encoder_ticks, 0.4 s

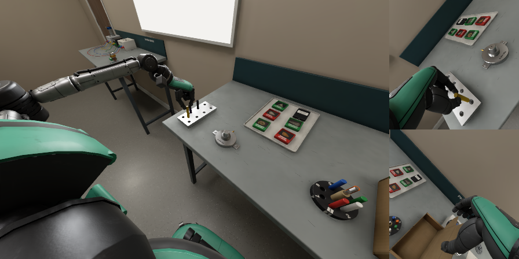R joints 124 77 -67 106 -89 103 -151, 419 -356 1252, 0 0 -100, 100 -1 0, 70, tips 15 4 125, 21 89 126, 4 89 125, -12 90 122, -27 88 109. L joints 76 87 -69 109 99 -54 -17, 484 344 959, 1 -1 -100, -81 58 -1, 0, tips 15 -36 124, 16 -58 126, 7 -44 68, -10 -40 60, -21 -39 55. Torso joints 240. Base. Head 33 40. Camera 127 46 1292, 55 42 -72, 54 -84 -7
3463,2923,1284,3255,1039,3221,334,70,15,4,125,21,89,126,4,89,125,-12,90,122,-27,88,109,2913,3039,1267,3288,3180,1433,1852,0,15,-36,124,16,-58,126,7,-44,68,-10,-40,60,-21,-39,55,240,0,0,2048,2423,2503

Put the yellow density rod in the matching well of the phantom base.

3463,2923,1283,3255,1038,3221,334,70,15,4,125,21,90,126,4,89,125,-12,90,122,-27,91,108,2951,2991,1317,3388,3091,1357,2046,0,16,-49,120,18,-45,121,7,-44,64,-10,-41,57,-21,-40,52,240,0,0,2048,2423,2503
